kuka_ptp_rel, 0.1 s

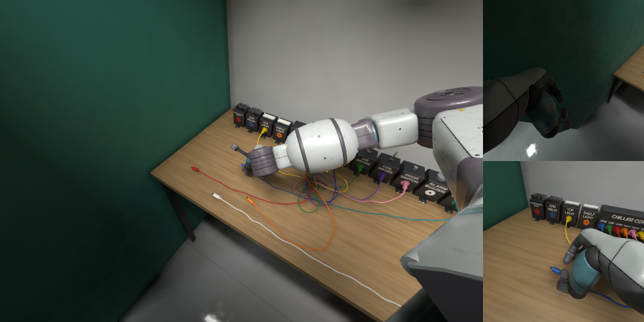R joints 93 62 -105 118 -160 75 -35, 666 -317 29, 37 23 -90, 52 -85 0, 6, tips 24 40 133, 26 78 136, 9 54 92. L joints 113 87 -66 124 88 -87 51, 538 419 440, -14 -17 -98, -97 -20 17, 6, tips 24 -40 133, 26 -77 135, 9 -54 93. Torso joints 490. Base. Head -27 47. Camera 180 -36 655, 61 -31 -73, -45 -89 0

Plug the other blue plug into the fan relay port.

R: PTP_REL {A1 -0.78, A2 -1.97, A3 0.64, A4 -1.18, A5 0.89, A6 3.03, A7 2.73}
R: GRIP(5.6)
L: PTP_REL {A1 -0.02, A2 0.02, A3 -0.02, A4 -0.05, A5 0.01, A6 0.05, A7 -0.06}
